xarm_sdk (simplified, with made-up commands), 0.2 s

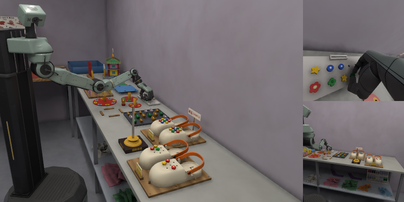R 697 496 17, 0 0 -100, 97 -26 0, 3, tips 22 39 130, 24 70 131, 8 52 90, -13 49 79. Base. Camera 872 -1384 667, -7 94 -33, 100 8 4
arm.set_servo_cartesian([697.3, 495.7, 16.8, 179.8, 0.1, 75.0])
arm.set_gripper_position(21)
arm.move_thumb(22.2, 39.3, 129.6)
arm.move_index(24.3, 70.1, 131.5)
arm.move_middle(8.2, 52.4, 89.7)
arm.move_ring(-13.2, 48.7, 79.3)
base.move(0.0, 0.0, 0.0)

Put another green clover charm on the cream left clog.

arm.set_servo_cartesian([697.2, 495.6, 16.2, 179.8, 0.1, 75.0])
arm.set_gripper_position(0)
arm.move_thumb(22.2, 42.1, 127.5)
arm.move_index(24.4, 67.6, 129.8)
arm.move_middle(8.2, 52.4, 85.7)
arm.move_ring(-13.2, 48.7, 76.4)
